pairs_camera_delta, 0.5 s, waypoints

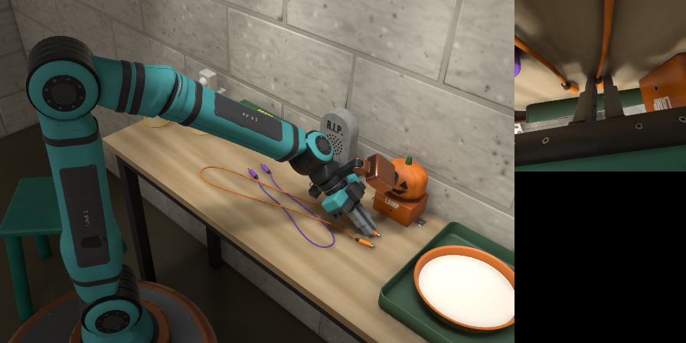R 259 131 1225, 62 77 11, 52 -52 67, 11. Camera 871, 0 -79 -61

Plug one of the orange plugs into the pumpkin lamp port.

position x=+1 y=-5 z=-4 rotation rx=-2.8 ry=-9.3 rz=-5.5 grip=-11
